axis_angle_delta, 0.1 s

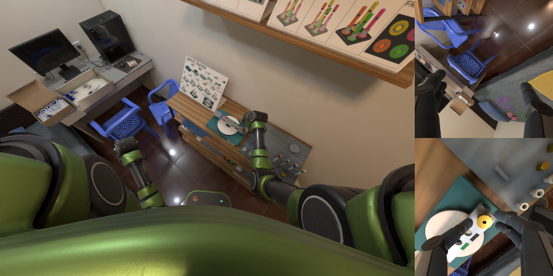R 608 -217 126, -3 1 -100, -97 -24 3, 38, tips 0 -28 145, 12 27 146, -12 27 147. L 327 462 215, 42 39 -82, -90 5 -44, 126, tips 0 75 145, 12 -74 147, -12 -74 147. Base. Camera 95 5 981, 44 4 -90, 8 -100 0

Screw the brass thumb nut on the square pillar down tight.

right position: 0.1 0.1 1.5; rotation: 0.00 0.00 1.00 15.0; gripper: 3.8; thumb: 0.0 0.1 -0.1; index: 0.0 0.0 0.0; middle: 0.0 0.0 0.0
left position: 0.0 0.0 0.0; rotation: -0.20 0.98 -0.03 0.1; index: 0.0 0.0 0.0; middle: 0.0 0.0 0.0
base: 0.0 0.0 0.0
